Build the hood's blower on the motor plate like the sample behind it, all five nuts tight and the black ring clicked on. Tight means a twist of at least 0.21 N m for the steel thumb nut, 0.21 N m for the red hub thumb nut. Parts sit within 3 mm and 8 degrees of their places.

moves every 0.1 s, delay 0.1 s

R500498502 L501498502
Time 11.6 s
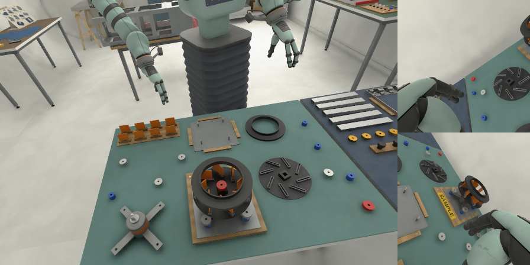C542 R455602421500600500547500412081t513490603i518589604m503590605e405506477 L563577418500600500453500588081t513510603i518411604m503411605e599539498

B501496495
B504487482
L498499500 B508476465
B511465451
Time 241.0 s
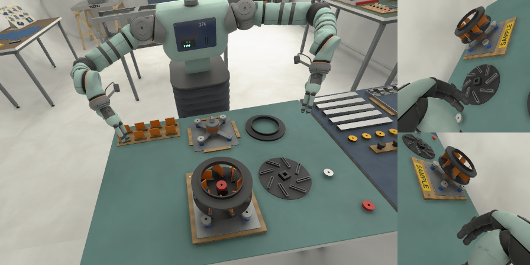C542 R423615381500600500560500420041t513512604i520566605m506567605e370585461 L588616403500600500539500592047t512491604i520431605m505431606e621565493

hold
hold
R501499501
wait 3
R500498502 L500497501
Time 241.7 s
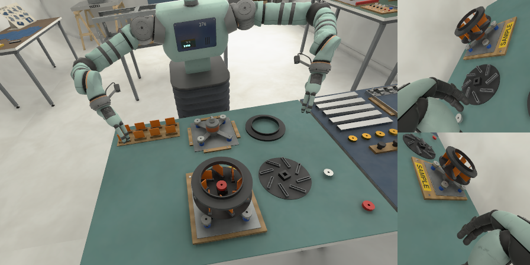C542 R423616381500600500560500420041t513512604i520566605m506567605e370585460 L588615403500600500539500592047t512491604i520431605m505431606e621565493

R500497502e500503498 Le500504499
Re499505496 Le501507499
Re498507495 Le502508499
Re498508495 Le502508499
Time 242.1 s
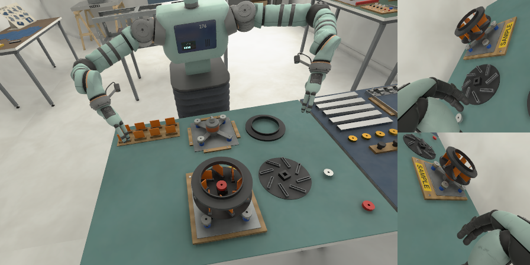C542 R423615382500600500560500420041t513512604i520566605m506567605e370586460 L588615403500600500539500592047t512491604i520431605m505431606e621566493

Re498509494 Le502509499
Re498509494 Le502509499
R500498502e498508495 L499498502e501509498
R500499501e499506496 Le501507498
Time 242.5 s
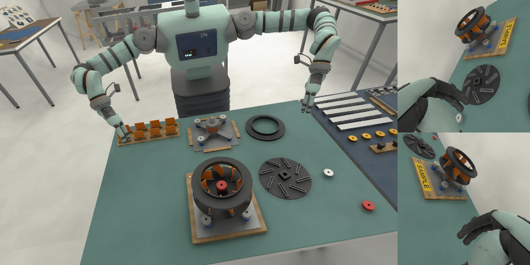C542 R423615381500600500560500420041t513512604i520566605m506567605e369590458 L588615403500600500539500592047t512491604i520431605m505431606e622570493

Re500505497 L500499501
L500499501
hold
hold
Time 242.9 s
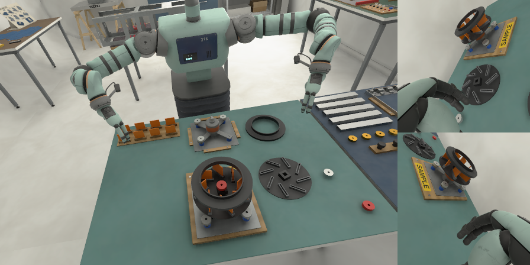C542 R423615381500600500560500420041t513512604i520566605m506567605e368591457 L587615403500600500539500592047t512491604i520431605m505431606e622572493

hold
hold
L502504493500496500500
L504509483500491500500
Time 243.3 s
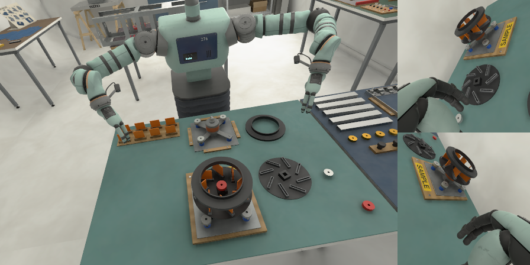C542 R423616381500600500560500420041t513512604i520566605m506567605e368591457 L588616403500600500538500592047t512491604i520431605m505431606e622571493

L507516470499485500500
L509522460499481499500
L510526454500478499500
L510527452499476500500
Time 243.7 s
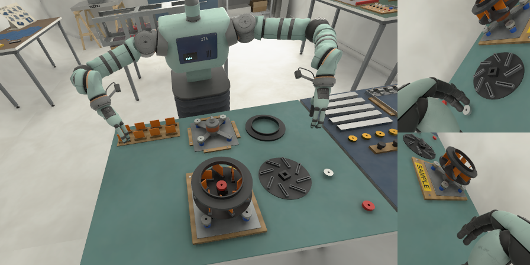C542 R423616381500600500560500420041t513512604i520566605m506567605e368591457 L592624388500600501515499599047t512491604i520431605m505431606e619578483

L510528452499476500500
L510529453499477499500
L510531456498478499500
L509531462498481499500
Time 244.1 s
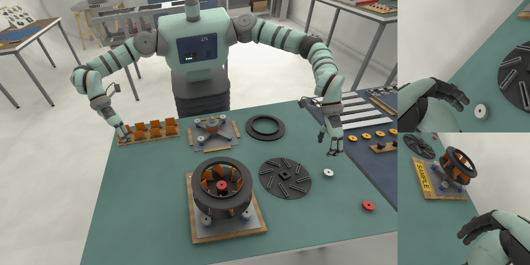C542 R423616381500600500560500420041t513512604i520566605m506567605e368591457 L597637367499600501481499598047t512491604i520431605m505431606e608588465

L505527476499487498500
L502521489499493498500
L501510497
L501502501
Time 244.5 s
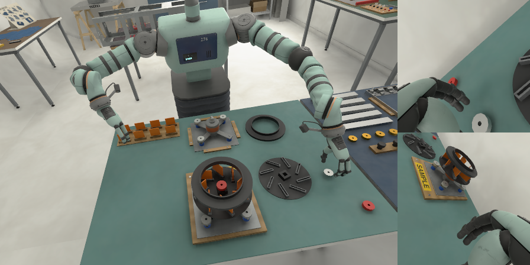C542 R423616381500600500560500420041t513512604i520566605m506567605e368591457 L599648358500600501465499594047t512491604i520431605m505431606e595594454

hold
hold
hold
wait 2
L501498501
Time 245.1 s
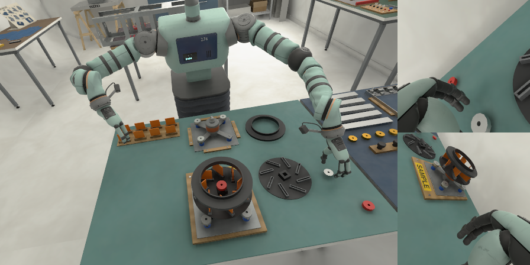C542 R423616381500600500560500420041t513512604i520566605m506567605e368591457 L599649357501600500465500594047t512491604i520431605m505431606e595594453

hold
hold
hold
L500503502t500494500i500505500m500506500
L500508502500499501500
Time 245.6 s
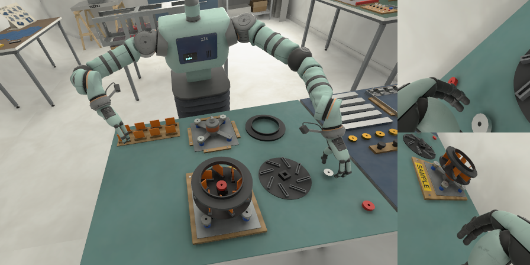C542 R423616381500600500560500420041t513512604i520566605m506567605e368591457 L599649357501600500465500594047t512491604i520431605m505431606e595594453

L500510501i500505500
L500510501t500496500i500506500m500506500
L500508502t500496500i500505500m500506500
L499504502t500496500i500506500m500506500
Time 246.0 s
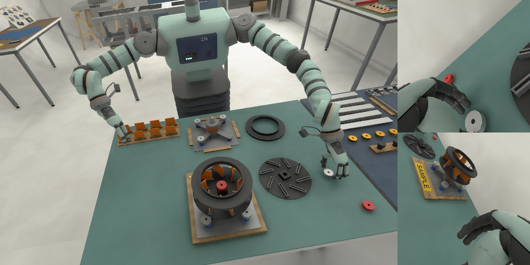C542 R423616381500600500560500420041t513512604i520566605m506567605e368591457 L599653357500600500464500593036t513485604i520437606m505437606e593597453

L500501502t500496500i500506500m500506500
Lt500496500i500506500m500506500
Lt500496500i500506500m500506500
Lt500501500i500506500m500501499
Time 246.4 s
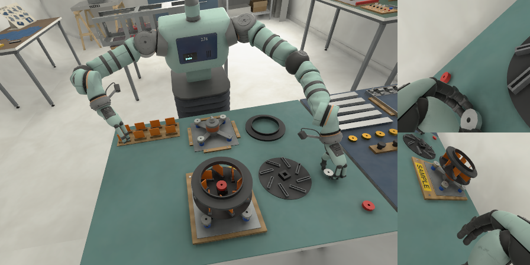C542 R423616381500600500560500420041t513512604i520566605m506567605e368591457 L599655357500600500464500593025t513482605i520444606m505444606e592597453

L499497502t500497500i499502500m500502499
L496490505500501500500t501492499i499502499m500504498
L490482508500502500500t501487497i499503498m500505498
L476479517500505500500t501490498i499503499e518490511
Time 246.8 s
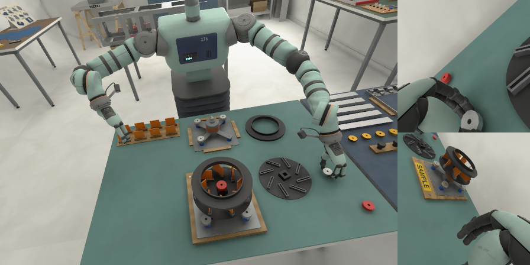C542 R423616381500600500560500420041t513512604i520566605m506567605e368591457 L598653358500600500465500593024t513482605i520446606m505446606e594597453

L463480527500508500500t500490498i499505499m500506499
L455484533500510500500t500489498i499506499m500507498
L452488534500510501500t500488497i499507498
L450491534501511501500m500507497
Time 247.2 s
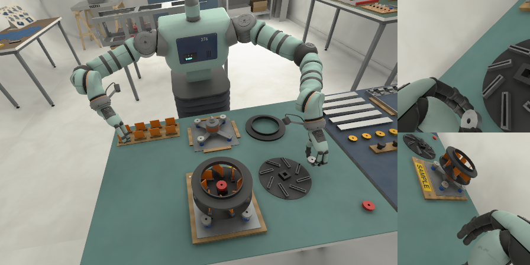C542 R423616381500600500560500420041t513512604i520566605m506567605e368591457 L584646367501600499475501597022t513481605i520446606m505446606e603593460

L450491533501511501500
R500498501 L450491533501511501500
L450491534501511500500
L450491535501511500500
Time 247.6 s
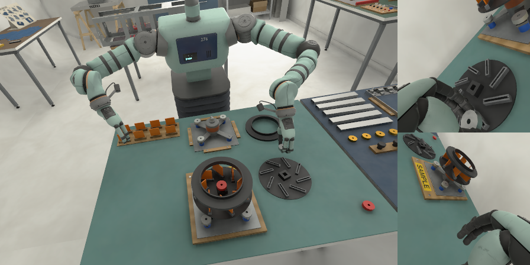C542 R423616381500600500560500420041t513512604i520566605m506567605e368591457 L562642381500600499490501600022t513481605i520447605m505446606e606592464

L450491534501511501500
L450491534501511501500e490499489
L450492534501511501500
L452496533500510500500
